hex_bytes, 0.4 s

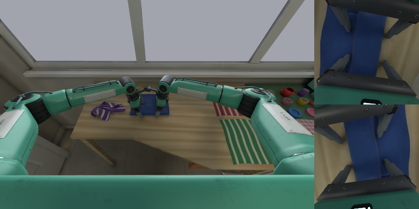R -4 636 465, -24 97 0, -1 0 100, 104. L -93 637 457, 26 96 0, 0 0 -100, 104. Base. Head 0 52. Camera 1395, 0 79 61, 100 0 0

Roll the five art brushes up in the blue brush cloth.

80280482B8008008000DB7FF7F782C8008008000D3800800800800800
